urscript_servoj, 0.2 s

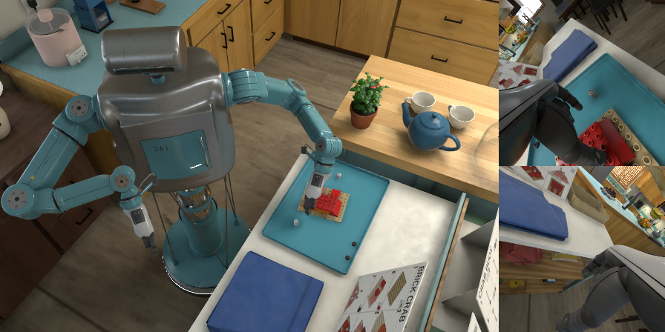R joints 71 45 -90 144 -151 92 -93, 352 -124 983, 0 0 -100, 99 16 0, 54, tips 15 0 124, 16 95 125, 6 43 74. L joints -36 36 36 118 73 -66 -47, 264 422 873, -1 1 -100, -83 56 1, 52, tips 15 -1 124, 15 -91 125, 6 -44 74. Torso joints 367. Base. Camera 1050 115 2130, -62 8 -78, 19 98 -6
servoj([1.2321, 0.7862, -1.5651, 2.5096, -2.6335, 1.6093, -1.6256]) # right
rq_move(111) # right
set_thumb([0.015, 0.000, 0.124]) # right
set_index([0.016, 0.095, 0.125]) # right
set_middle([0.006, 0.043, 0.074]) # right
servoj([-0.6284, 0.6305, 0.6248, 2.0595, 1.2828, -1.1584, -0.8180]) # left
rq_move(118) # left
set_thumb([0.015, -0.001, 0.124]) # left
set_index([0.015, -0.091, 0.125]) # left
set_middle([0.006, -0.044, 0.074]) # left
set_torso([0.367])
set_base([0.000, 0.000, 0.0000])

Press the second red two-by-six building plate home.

servoj([1.2358, 0.7763, -1.5625, 2.5070, -2.6273, 1.6180, -1.6241]) # right
rq_move(109) # right
set_thumb([0.015, -0.001, 0.124]) # right
servoj([-0.6298, 0.6084, 0.6133, 2.0173, 1.3062, -1.1342, -0.8804]) # left
rq_move(124) # left
set_thumb([0.016, -0.004, 0.125]) # left
set_torso([0.366])
set_base([0.000, 0.000, 0.0006])
